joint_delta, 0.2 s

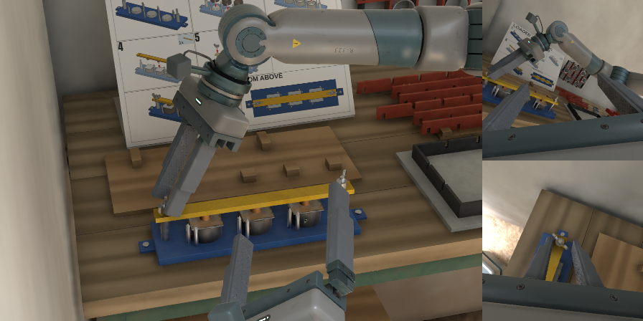R joints 71 0 -74 64 -105 67 -20, 696 197 77, 10 48 -87, 98 -18 1, 36. L joints -19 3 25 139 -87 60 -17, 435 193 190, 72 -67 14, -58 -50 64, 128. Torso joints 703. Base. Camera -112 658 740, 68 -49 -54, -60 -80 -1

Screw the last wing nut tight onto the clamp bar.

R500487501487502496498499 L501500500499500500500500 B500500500
